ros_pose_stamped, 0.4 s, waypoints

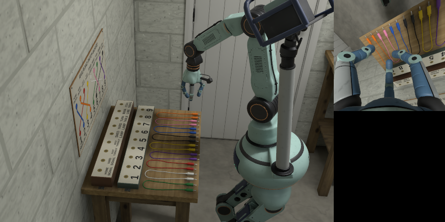R 294 -170 181, 2 1 -100, 82 57 2, 34, tips 0 -45 147, 14 7 147, -14 7 147. Base. Camera 269 1469 1239, 7 -82 -57, -100 -9 2
pose: {position: {x: 0.2939, y: -0.1699, z: 0.1811}, orientation: {x: 0.466, y: 0.885, z: 0.008, w: 0.005}}
gripper: {position: 0.0344}
thumb: {thumb_x: 0.0000, thumb_y: -0.0447, thumb_z: 0.1468}
index: {index_x: 0.0135, index_y: 0.0074, index_z: 0.1471}
middle: {middle_x: -0.0136, middle_y: 0.0074, middle_z: 0.1471}
base: {forward: 0.0000, left: 0.0000, turn_left: 0.000}

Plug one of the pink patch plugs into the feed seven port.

pose: {position: {x: 0.2890, y: -0.1721, z: 0.0939}, orientation: {x: 0.681, y: 0.732, z: 0.008, w: 0.005}}
gripper: {position: 0.0343}
thumb: {thumb_x: 0.0000, thumb_y: -0.0446, thumb_z: 0.1468}
index: {index_x: 0.0139, index_y: 0.0076, index_z: 0.1471}
middle: {middle_x: -0.0139, middle_y: 0.0076, middle_z: 0.1471}
base: {forward: -0.0003, left: 0.0002, turn_left: 0.000}
